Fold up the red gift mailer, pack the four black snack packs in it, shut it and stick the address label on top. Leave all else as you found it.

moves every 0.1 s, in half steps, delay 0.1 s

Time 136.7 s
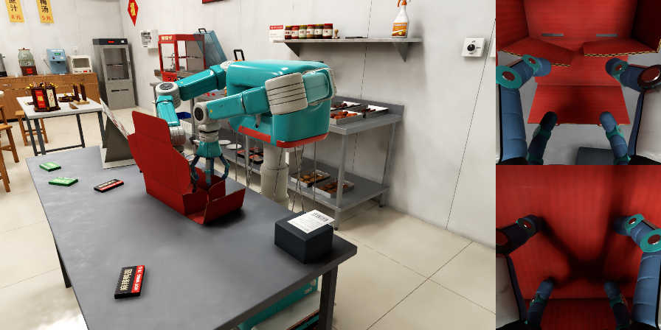C521 R434632531501600499499499400085t500450623i548500623m500548623r454500623e416553598 L468606502496600503501497600072t500543623i543500623m500457623r457500623e525533457

R482506522i510500500m500510500 L494522511528500527500
R491512514 L494526509523500524500
R497516507r498500500 L496532509515500515500
R498516502 L494534511507500507500
L487530517
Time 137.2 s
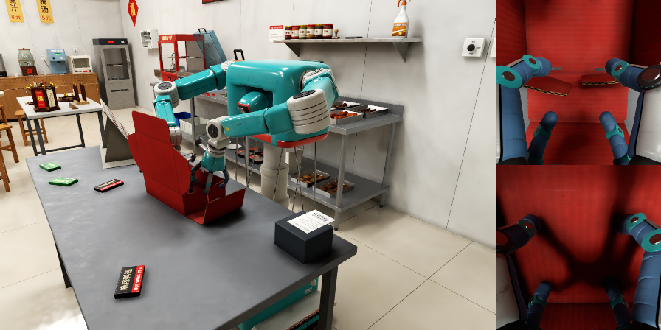C521 R430634536500600500499500400093t500447623i553500623m500553623r447500623e414554601 L466613505475593526504474597071t500542623i542500623m500458623r457500623e537543452

L478522521
L471512528e464510513
L466504533e458506516
Rm500501501 L464500536e453508522
Ri500500501 L467494531
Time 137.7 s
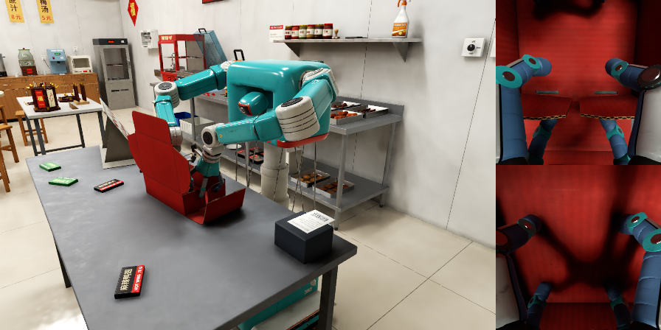C521 R430634536500600499499499400093t500447623i553500623m500553623r447500623e414554601 L459618511474593527504473596071t500542623i542500623m500458623r457500623e529548456

Rm500502501r499500501 L474482524
L486466513
L502452498498500500500
L517446482495500495500r501500500
Ri501500501 L537452460487500488500
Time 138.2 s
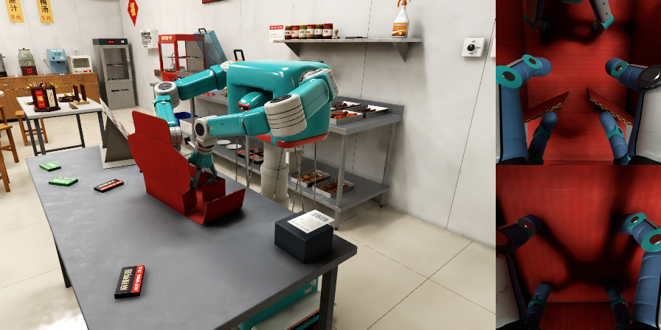C521 R430634536500600499499499400093t500447623i553500623m500553623r447500623e414554602 L455612516474593526504474596071t500542623i542500623m500458623r457500623e524545458

Rm500503500 L554460444482500483500
L565464436479500478500
Rr498500501 L556470442482500479500e528456488
L530484467e516474497
L508496490497500496500
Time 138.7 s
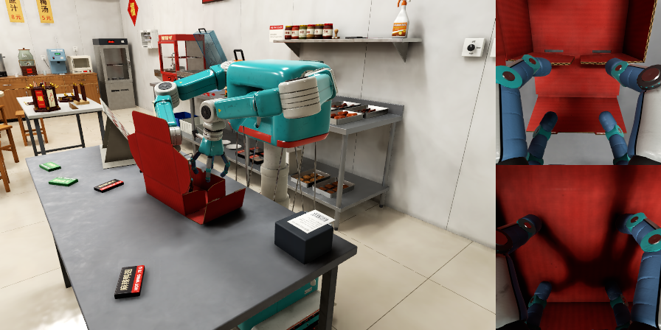C521 R429634536500600499499499400093t500447623i554500624m500553623r447500623e414554602 L469601502489599511501489599071t500542623i542500623m500458623r458500623e532533454

hold
hold
Ri500500499r497500500 L527504470505500505500t500493500i493500500m500507500r507500500
L555512440510500510500t500496500i497500500m500503500r503500500
Rm500499499 L567518429511502512500t500494499i491500499m500508499r508500499
